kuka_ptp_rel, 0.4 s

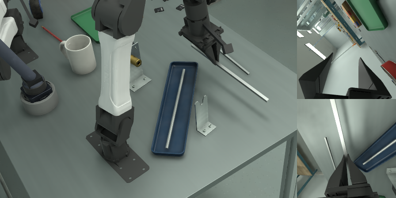R joints 12 15 100 56 91 -77, 425 -271 68, 15 2 -99, -99 3 -15, 7. L joints -56 -89 171 21 27 26, 256 303 137, 99 -13 -10, 5 80 -60, 75. Camera -238 -1011 886, 37 63 -69, 79 -60 -12

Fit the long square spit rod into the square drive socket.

R: PTP_REL {A1 4.76, A2 -25.60, A3 18.04, A4 -2.78, A5 2.23, A6 0.26}
R: GRIP(0.0)
